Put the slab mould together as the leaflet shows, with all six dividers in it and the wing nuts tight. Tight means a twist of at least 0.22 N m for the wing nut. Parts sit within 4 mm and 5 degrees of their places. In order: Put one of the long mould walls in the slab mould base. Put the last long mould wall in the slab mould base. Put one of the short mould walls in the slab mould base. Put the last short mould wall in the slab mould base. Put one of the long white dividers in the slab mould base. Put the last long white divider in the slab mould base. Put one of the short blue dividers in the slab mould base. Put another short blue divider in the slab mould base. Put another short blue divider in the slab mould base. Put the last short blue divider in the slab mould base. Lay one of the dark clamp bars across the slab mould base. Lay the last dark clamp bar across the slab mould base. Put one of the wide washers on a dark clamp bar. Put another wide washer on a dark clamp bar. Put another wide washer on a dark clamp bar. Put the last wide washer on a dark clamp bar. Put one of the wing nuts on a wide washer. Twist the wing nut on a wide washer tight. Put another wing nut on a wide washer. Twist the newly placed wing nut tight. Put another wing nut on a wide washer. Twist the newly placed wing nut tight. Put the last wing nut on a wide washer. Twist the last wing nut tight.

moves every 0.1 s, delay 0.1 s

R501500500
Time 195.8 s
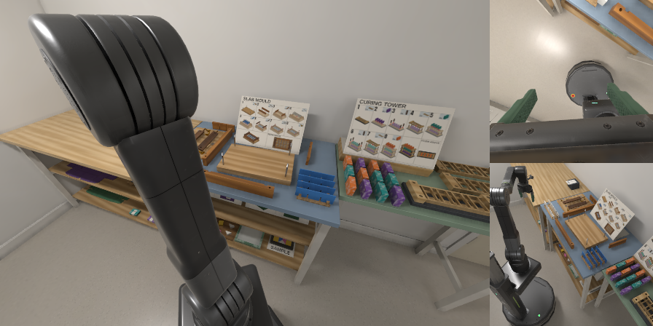C538 R414581370500600500597500525110e469511296

B502502497
R501499499 B508506490
B517512481
B525519472
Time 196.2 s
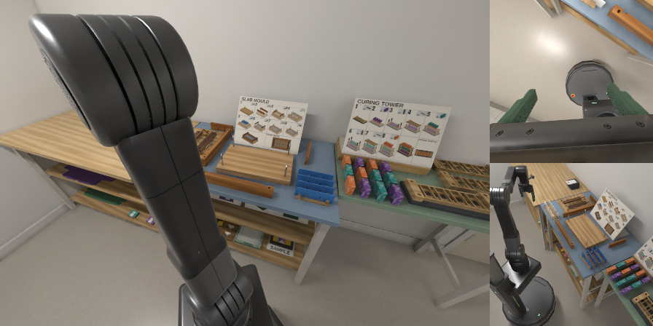C538 R414580370500600500597500525110e469511296

B533524463
B539528455
B545532449
B549535445
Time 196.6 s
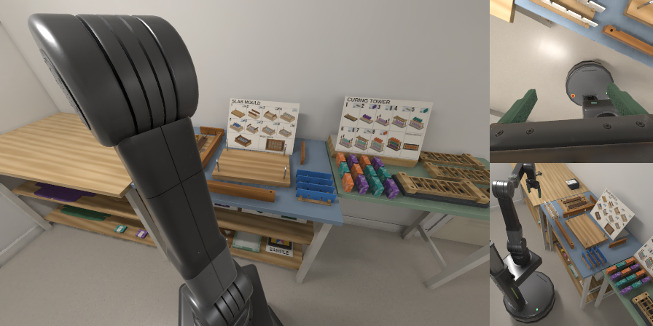C538 R414580370500600500597500525110e471511294

B552536441
B554537439
R501500501 B555537439
B554537440
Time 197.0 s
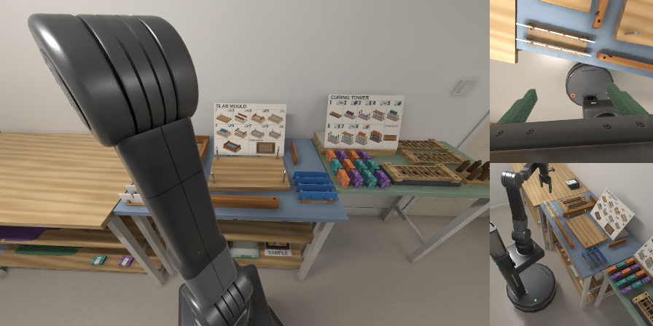C538 R415581370500600500597500525110e471511294

B551535443
B547533447
B541530452
B535525459
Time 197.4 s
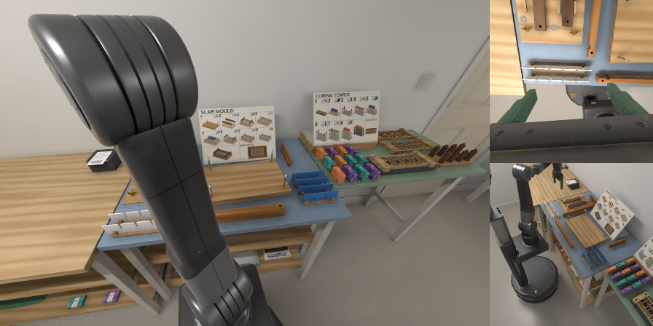C538 R415581370500600500597500525110e469512296

B528520468
B521515476
B513510485
hold
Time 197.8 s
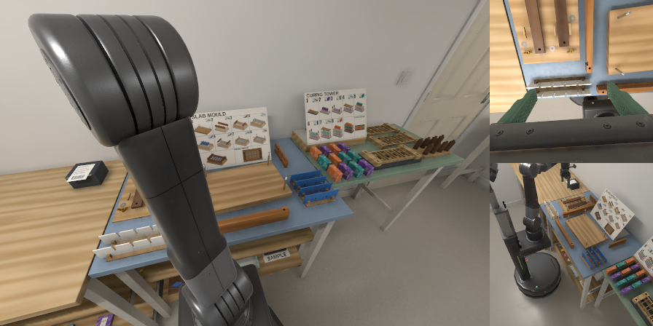C538 R415581370500600500597500525110e470511295

hold
hold
hold
R501499501500500500460
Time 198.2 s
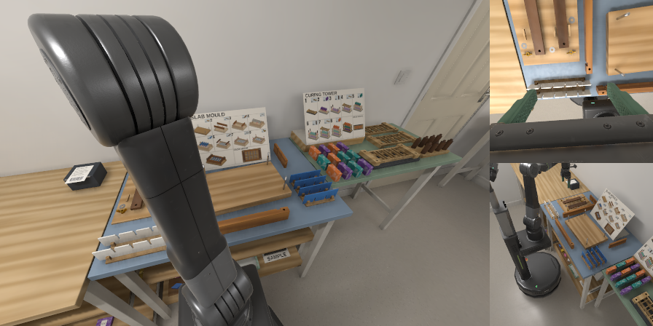C538 R414581370500600500597500525110e469511296

R508496503500500500460
R517495506500500500460
R526501511
R531511515500501500460
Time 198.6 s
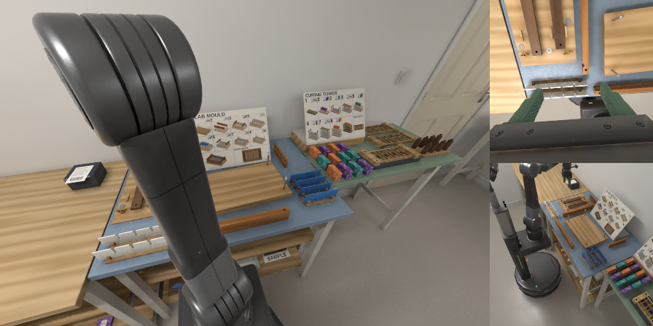C538 R419579372500600500597500525078e470511296

R526528513500501500478
R517543508
R510550504
R507551502
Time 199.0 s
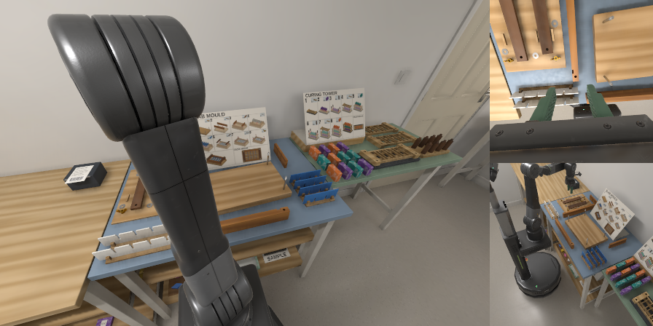C538 R429594377500600499597500525048e471511298

R505551501
R503551501
R502547500
R501542500
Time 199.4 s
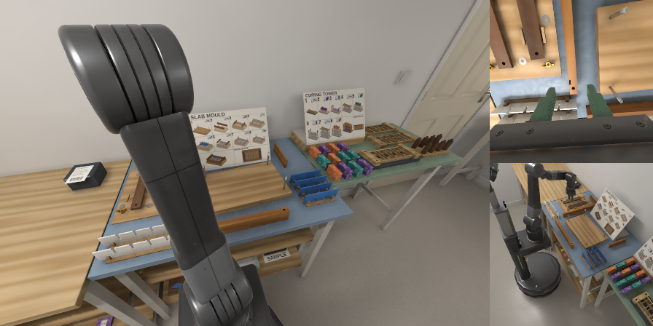C538 R431620378500600499597500525048e465514306

R501532500
R501522499
R501511499
hold
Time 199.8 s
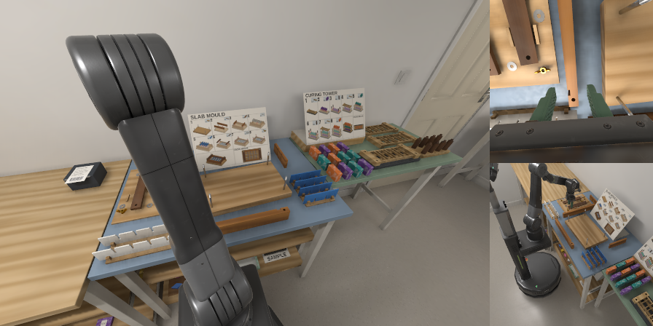C538 R431630378500600500597500525048e461516311

hold
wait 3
R501498499
hold
hold
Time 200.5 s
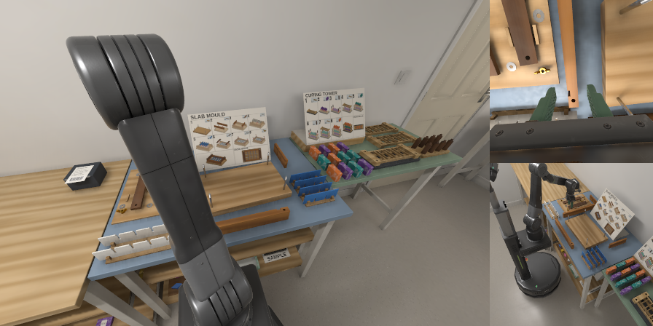C538 R431630378500600500597500525048e461515311

R501500499
hold
R500500501
R499503506
R497507514
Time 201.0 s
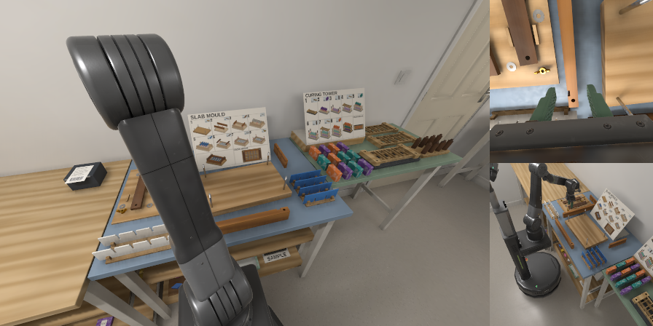C538 R431630378500600500597500525048e461515311

R494511524
R492515532
R490518538
R490520540501501500500
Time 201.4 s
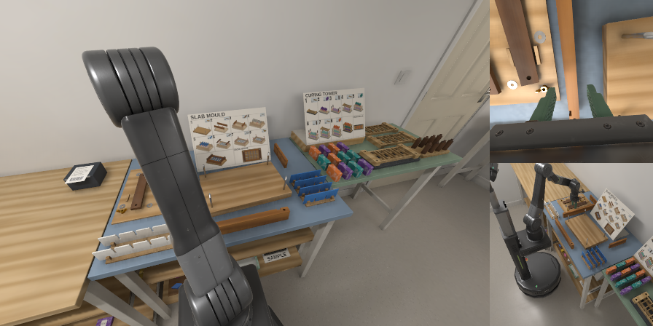C538 R428636390500600499597500525048e456520321

R492523532
R495526522
R498527510
R500526502
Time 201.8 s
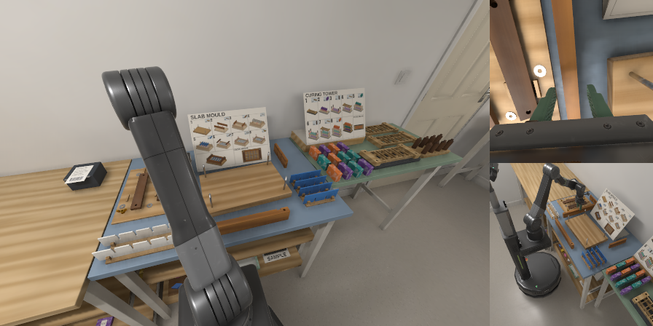C538 R425647403500600500597500524048e449529335

R501520499
R501513499
hold
R500501499
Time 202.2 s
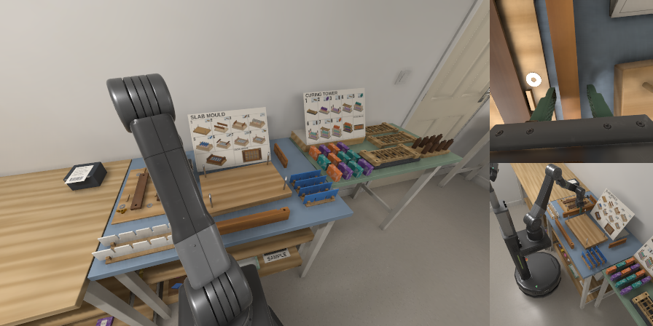C538 R425655403500600500597500524048e446532339

R500500499500500500460
R501499499500500500460
R501499500500500500460
hold
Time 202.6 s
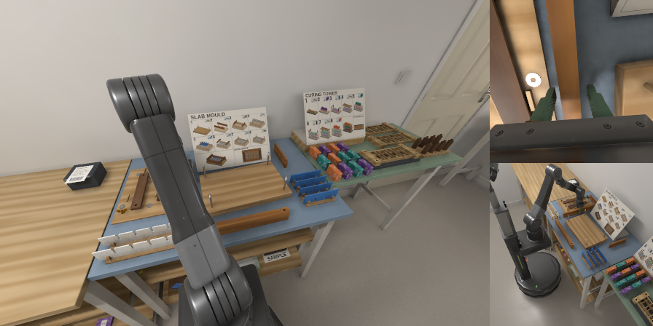C538 R425655403500600500597500524040e446533339

R500499499500500500471
hold
hold
R501499499
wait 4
R501490499
R501480499
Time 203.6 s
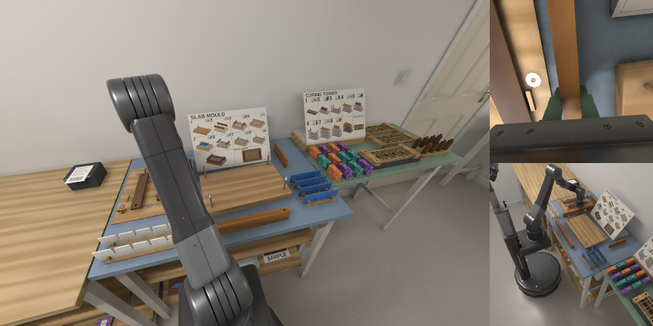C538 R425655403500600500597500524024e446533339

R501466500500499500500
R502456500500498500500
R507450501500495500500
R512449503500492501500
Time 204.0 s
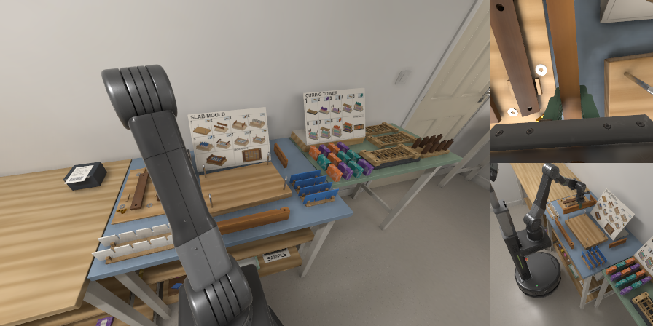C538 R426639403500600500596500526024e450528333

R519457506500488501500
R524468507500484500500
R525480508500482499500
R525489508501482500500
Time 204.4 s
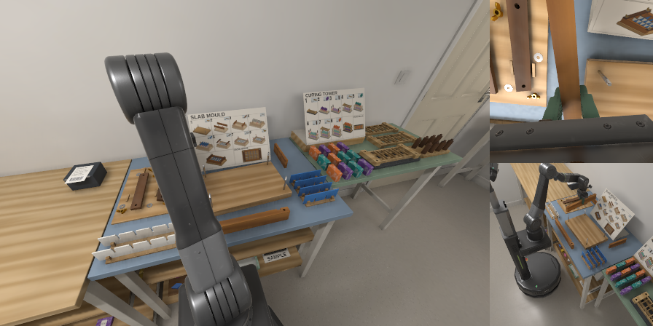C538 R435622407500600500587500550024e459522327

R525495507501483500500
R526497507500483500500
R525498507500482500500
R525499507500482500500
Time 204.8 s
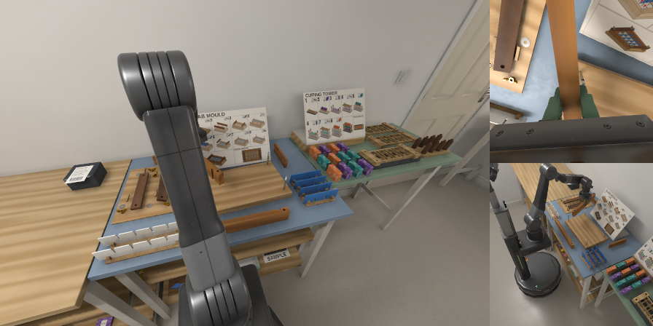C538 R445621410499600500572500569024e462522328

R525499507500483499500
R525499508500483499500
R525498507500482500500
R525498507501482500500
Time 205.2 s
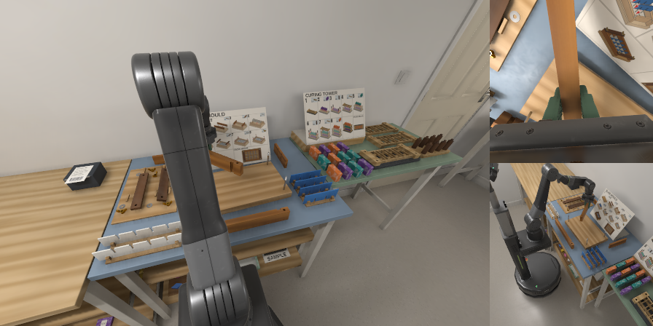C538 R458621414500600500547500588024e467522331

R525498507501482500500
R525498507500483500500
R525498507500483500500
R525499507500482500500
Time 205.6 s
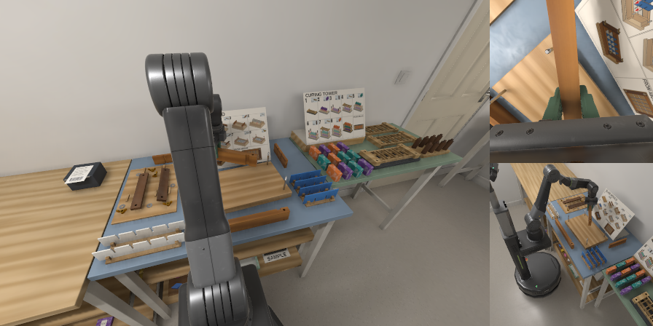C538 R467621417500600500524500597024e470523333

R525499507500482499500
R525499507501483499500
R524499507501483500500
R524500507500483500500
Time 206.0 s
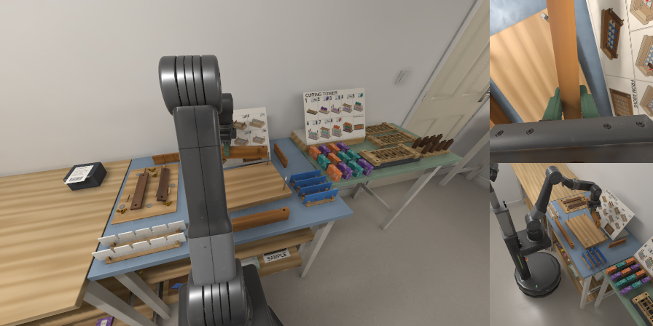C538 R480621421500600500493500600024e474524336

R522501507500484500500
R518503505500487500500
R512505503500491500500
R507506501500495500500
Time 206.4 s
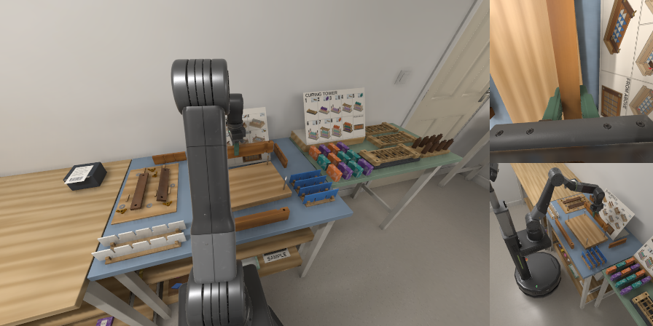C538 R487623423500600500474500596024e477526339

hold
hold
hold
hold
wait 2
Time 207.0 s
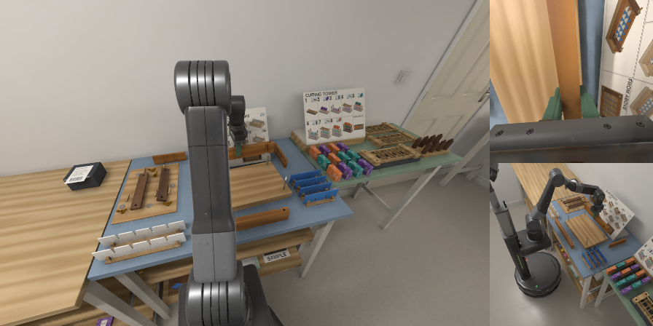C538 R488625424500600500471500596024e478526340

R499499498
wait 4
R499499500
R499501500
R499503500
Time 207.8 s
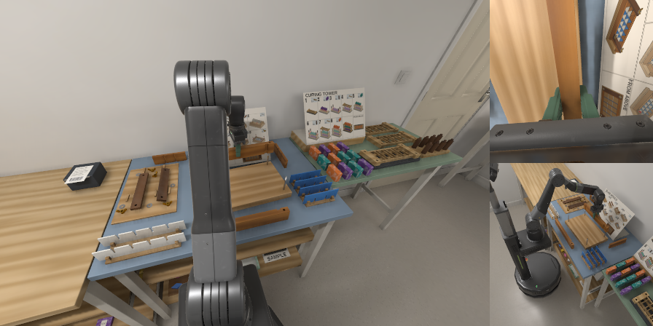C538 R488625424499600500471500596024e477526341

R500504499
R500504498
R500504499501500499500
R500503499
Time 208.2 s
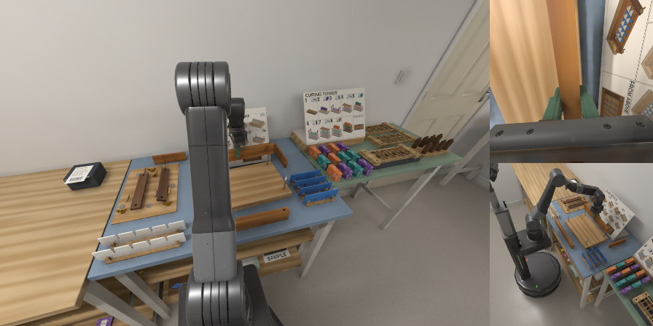C538 R488627424499600500471500596024e477527342

R500504499
R500504498
R500504499
R500503499
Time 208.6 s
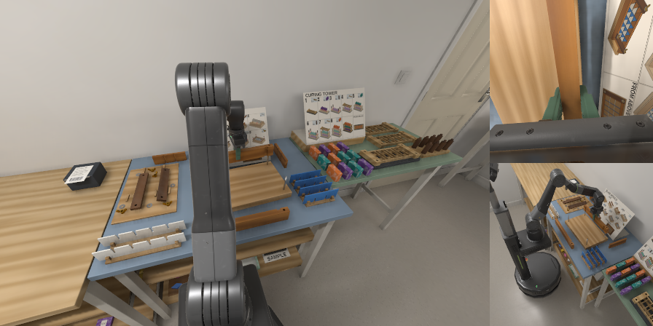C538 R488630424500600500471500596024e477528342

R500504499
R499503499
hold
hold
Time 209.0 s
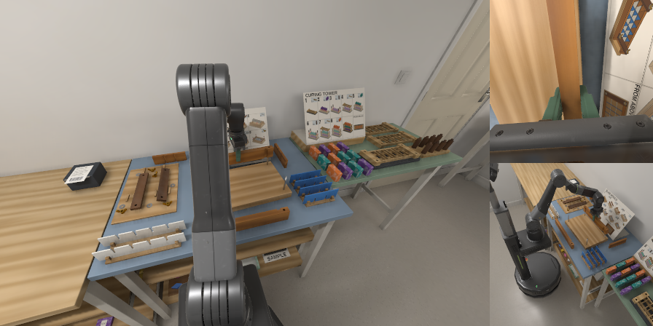C538 R488632424500600500471500596024e477528343

hold
R500504499
R500511499
R500519499
R500522498
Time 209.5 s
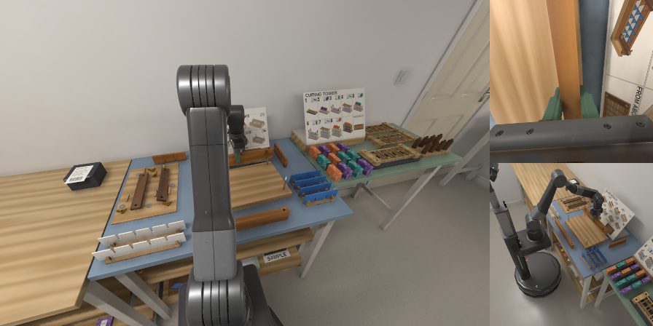C538 R488635424500600500471500596024e477529345

R500519499
R500515499
R500510499
R500506499
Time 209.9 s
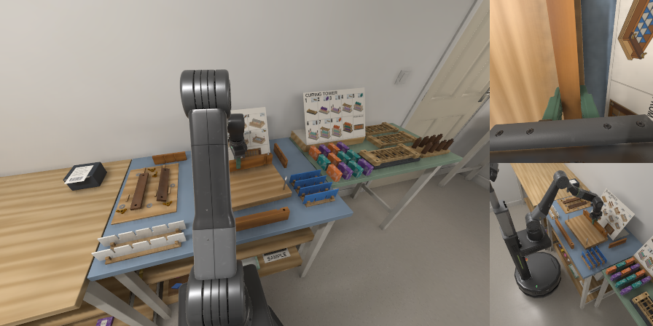C538 R488644424500600500471500596024e477532349

R500502498
hold
hold
hold
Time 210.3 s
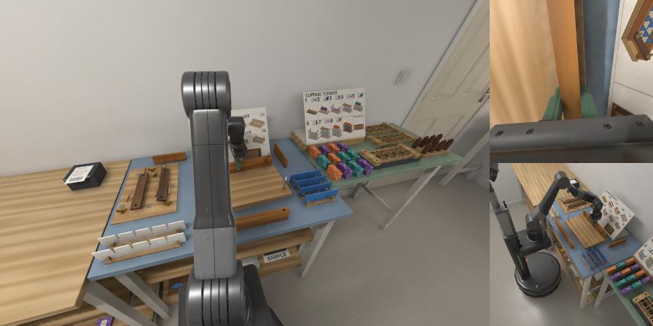C538 R488646424500600500471500596024e477533349

R499500500500500500526
hold
hold
hold
hold
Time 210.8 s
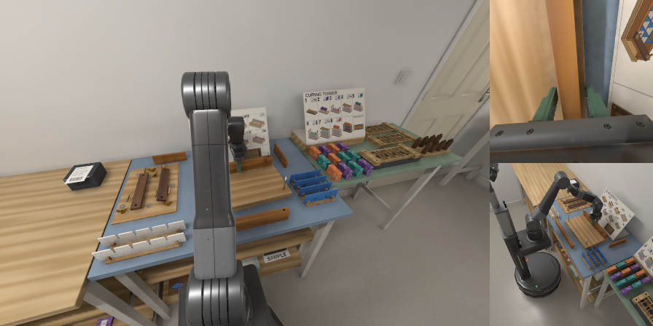C538 R488647424500600500471500596050e477533350

R500499498
R500494498
R500486499
R500476498
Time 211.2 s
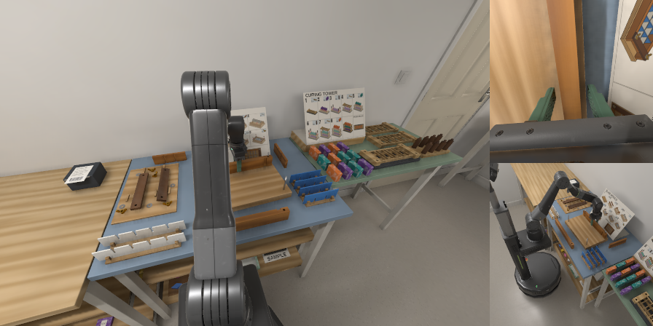C538 R488645424500600500471500596050e477532349

R500466496
R499463486
R497467471
R496475458500501500500
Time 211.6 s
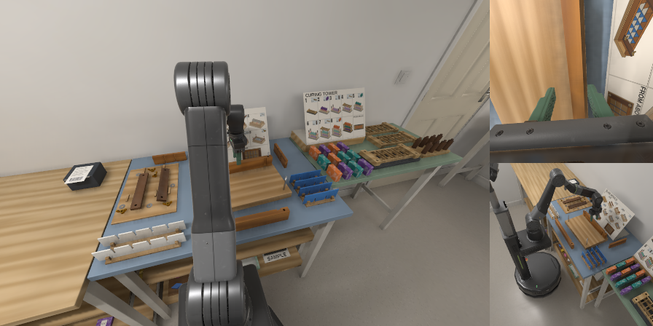C538 R488631419500600500471500596050e477527341

R496484451
R495492449
R495496449499501500500
R495498449
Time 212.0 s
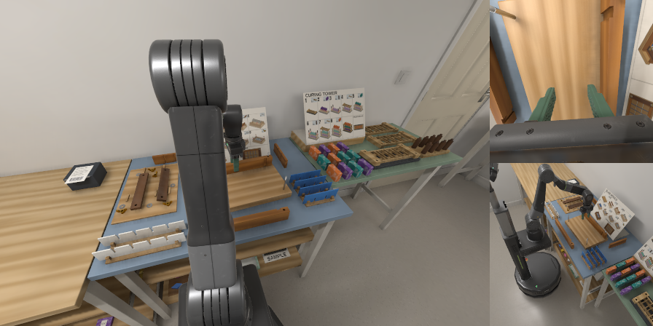C538 R486625398500600501472499596050e477517323

R496499448500501500500
R496499448500501500500
R495499448
R495500449499501500500
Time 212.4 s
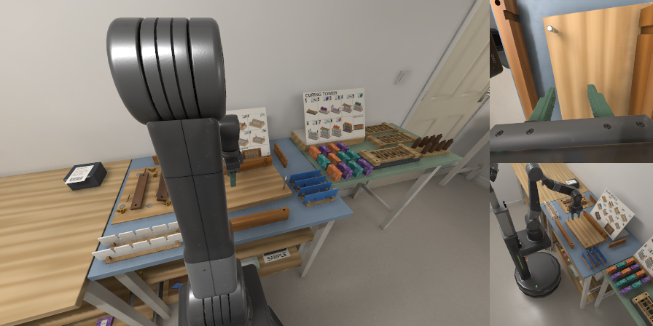C538 R484625376500600501474499596050e478512303

R496501449
R496502452500501500500
R496504457
R497505466499501500500
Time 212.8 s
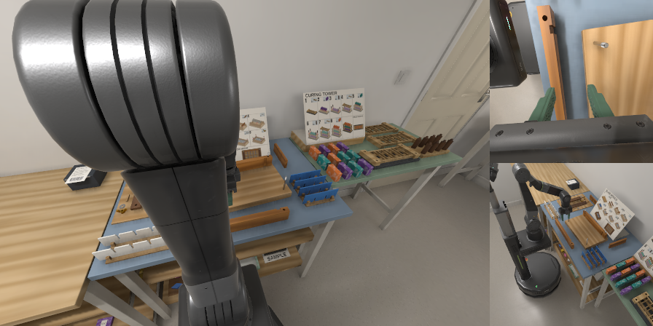C538 R481625354500600501475499597050e482510283

R498506478
R499505489
hold
hold
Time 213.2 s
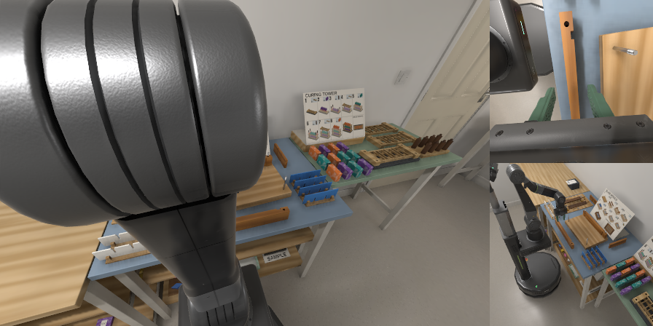C538 R481628346500600501476500597050e484511274

R500500500
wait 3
R500500501
hold
R500501501
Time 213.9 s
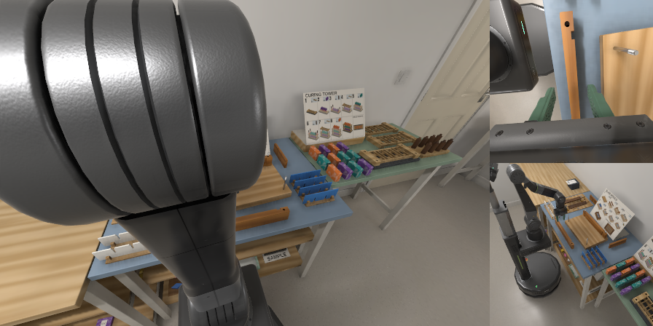C538 R481628346500600500476500597050e484510274

hold
R500500500
R501500500
R506505501
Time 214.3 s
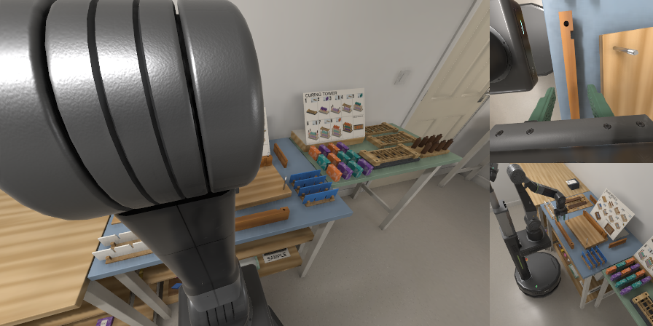C538 R481628346500600500476500597050e484510275

R512512503
R521521506
R527528508
R527532508
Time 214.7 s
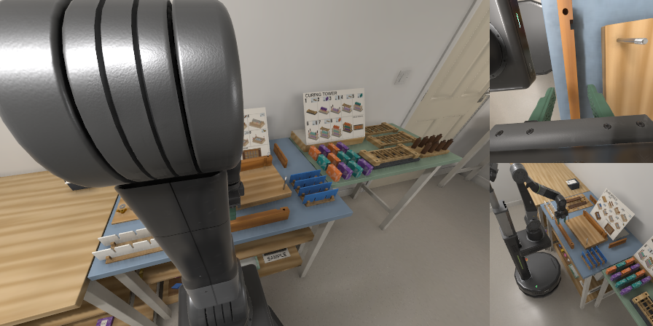C538 R486633347500600500476500597050e482510281

R523533506
R513533503
R504531501
R500523500
